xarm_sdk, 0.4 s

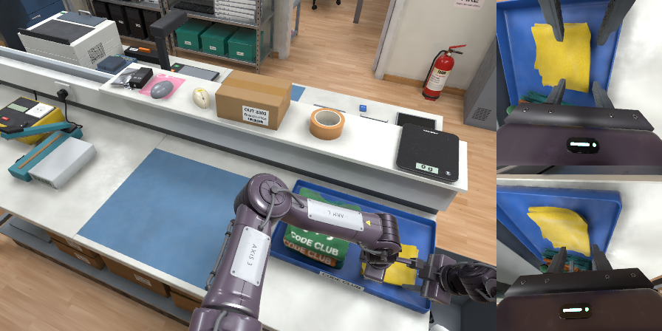R 562 -96 84, 30 47 -83, -94 0 -35, 49. L 562 -10 69, 34 -14 -93, -94 0 -34, 52. Base. Camera -15 130 975, 64 29 -72, 40 -92 -1
right.set_servo_cartesian([561.9, -96.5, 83.8, -157.3, 26.2, -79.4])
right.set_gripper_position(380)
left.set_servo_cartesian([561.8, -9.8, 69.4, -159.8, -7.7, -92.7])
left.set_gripper_position(405)
base.move(0.0, 0.0, 0.0)

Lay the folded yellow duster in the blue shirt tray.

right.set_servo_cartesian([545.2, -100.0, 129.6, -157.9, 24.5, -80.2])
right.set_gripper_position(457)
left.set_servo_cartesian([544.6, -1.4, 121.7, -159.8, -6.9, -92.3])
left.set_gripper_position(459)
base.move(0.0, 0.1, 0.0)
